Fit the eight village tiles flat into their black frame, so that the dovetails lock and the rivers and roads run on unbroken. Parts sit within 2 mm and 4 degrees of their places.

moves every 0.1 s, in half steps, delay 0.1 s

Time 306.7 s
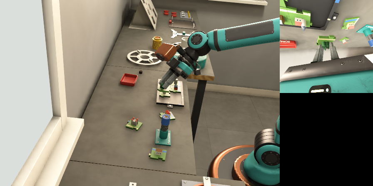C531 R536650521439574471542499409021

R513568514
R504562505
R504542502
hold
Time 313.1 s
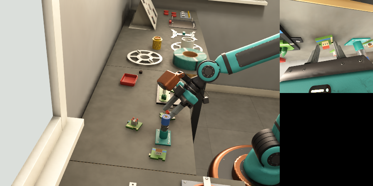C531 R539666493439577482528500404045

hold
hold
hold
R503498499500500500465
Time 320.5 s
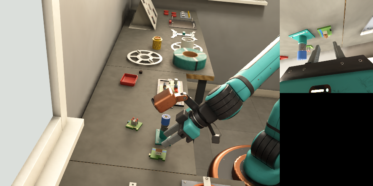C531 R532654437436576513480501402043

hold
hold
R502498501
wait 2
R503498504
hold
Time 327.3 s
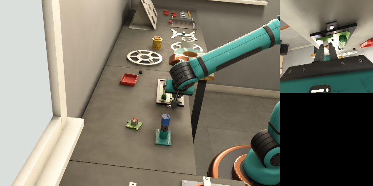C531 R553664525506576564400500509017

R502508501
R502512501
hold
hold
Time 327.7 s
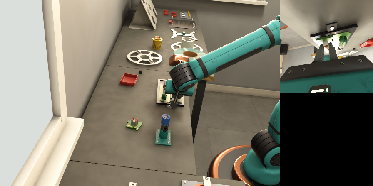C531 R553664525506576565400500510017

hold
hold
hold
hold
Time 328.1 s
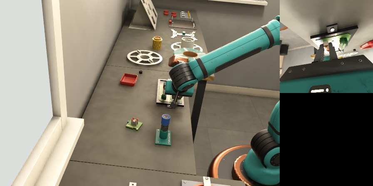C531 R553665525507577564400501509017

R502500501502500501515
hold
R502500501
hold
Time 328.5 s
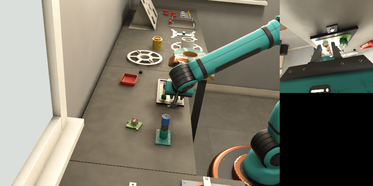C531 R553665525506576564400500510032

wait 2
R503476499
R499452497498498499500
R481434480493486501500
R459432459484470500503
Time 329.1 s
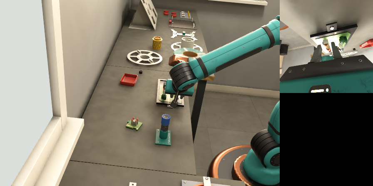C531 R553663525506576564400501509032

R434452434475450500500
R416476415470436497504
R407496403464430494500
R403504399464426491500
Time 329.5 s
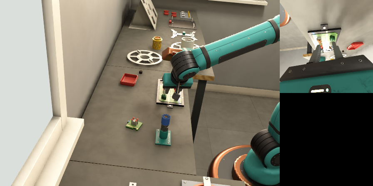C531 R544655517494583556401501487037

R403506394464424487500
R405506395465424485504
R407506394467424482500
R409504395469426478500
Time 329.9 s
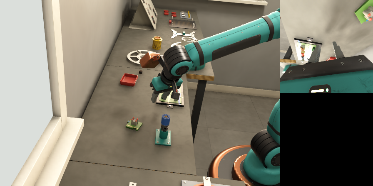C531 R529656500482593533414502448041

R413504400472428476500
R419504406477432476500
R435504423482442479500
R452502442486456483503
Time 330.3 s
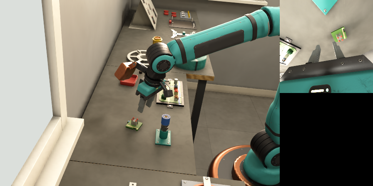C531 R514656484486598512442502419041

R473500467490474490500
R488500484
hold
R501498498
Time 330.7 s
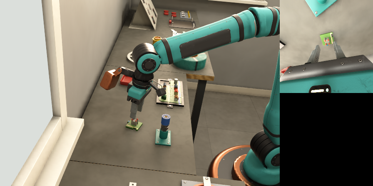C531 R508657476492600504459500409044

hold
R502498501500500500500
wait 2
R502510501
R499524502
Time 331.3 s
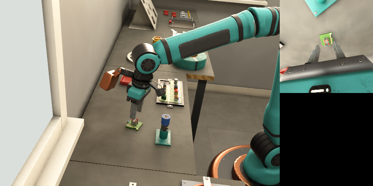C531 R508657476492600504459500409044

R499540502
R499546502
R499544502
R499536502
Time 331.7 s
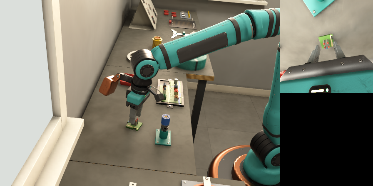C531 R507664476492600504459500409044

hold
R502510501
hold
R502498501500500500487
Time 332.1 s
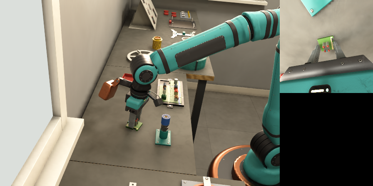C531 R507668476492600504459500409044

hold
hold
hold
R502498501500500500469
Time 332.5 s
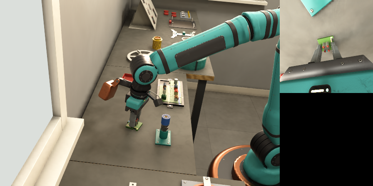C531 R507668476492600504459500409031

hold
hold
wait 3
R504472502500498500500
R506450510500494500500
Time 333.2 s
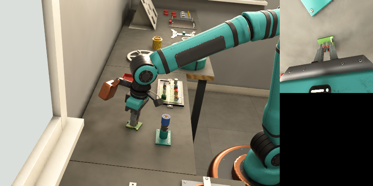C531 R507668476492600504459500409018

R519436540499474502500
R532440575499454502500
R545456605500434500500
R553470620500424500500
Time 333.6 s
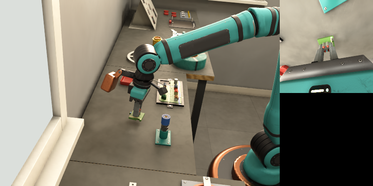C531 R510659483491600502474500403018

R555480628500420500500
R556484631500418500500
R558486632500416500500
R558486632502416501500
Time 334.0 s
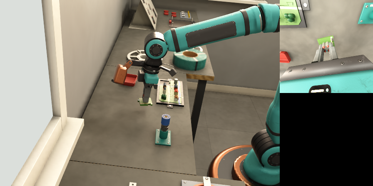C531 R518656503491600498518499402018

R558486632502416501500
R559486633503416499500
R558486632501414498500
R558486632501414498500
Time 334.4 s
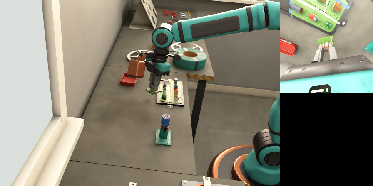C531 R527654525493600495561500420018

R557486634501416498500
R557488634503416499500
R558492632503418499500
R555500624503422499500
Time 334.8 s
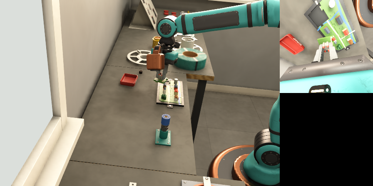C531 R536652546496600492590500457018

R543526597501440498500
R527552563501460498500
R513564530
R507562513
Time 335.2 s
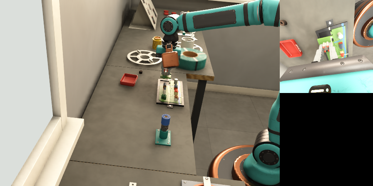C531 R542657561499600491599500488018

R504542502500496500500
hold
hold
hold
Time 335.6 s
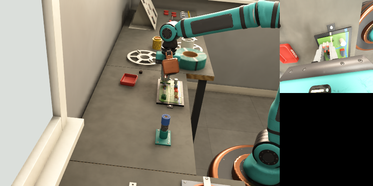C531 R543664562499600492600500490018

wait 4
R502498496
hold
hold
R501496498
hold
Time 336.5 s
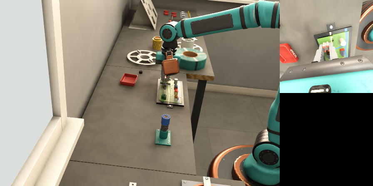C531 R543664562499600491600500490018

hold
R501500498
R501502498
R501506498
R501506498
R501508498
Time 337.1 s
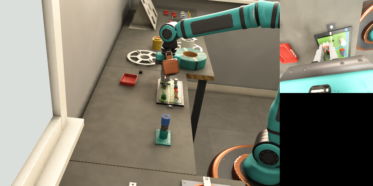C531 R543664562499600492600500490018

R501508498
R501508498
R503506499
R503504499
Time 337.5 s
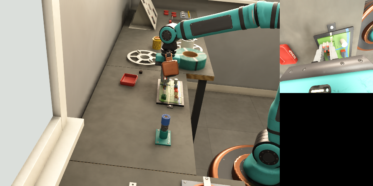C531 R543666562499600492600500490018

hold
hold
R501500498500500500515
hold
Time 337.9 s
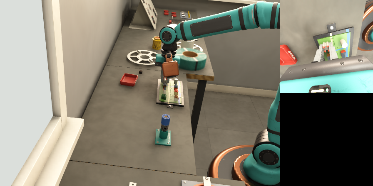C531 R543667562499600492600500490018

hold
hold
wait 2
R500476500
R503452499500502500503
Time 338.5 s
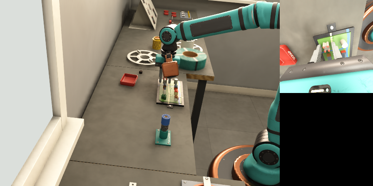C531 R543667561499600492600500490033

R509422491495510502500
R520410484490520501509
R532420470479538505500
R545442459473554508516
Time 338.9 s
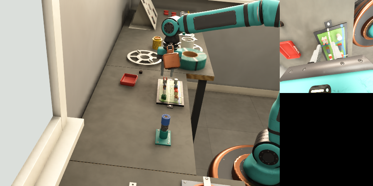C531 R544656560498599488599500484033

R553460449466564511500
R557468447466568516506
R554470447466570520500
R553470449467570523507
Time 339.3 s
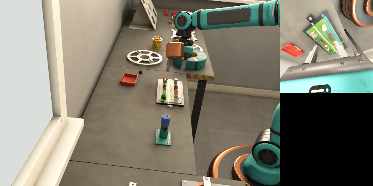C531 R552649553485595474587501451055

R554470452470572525500
R553472454473570529505
R551472457477568529500
R547474460481564531503
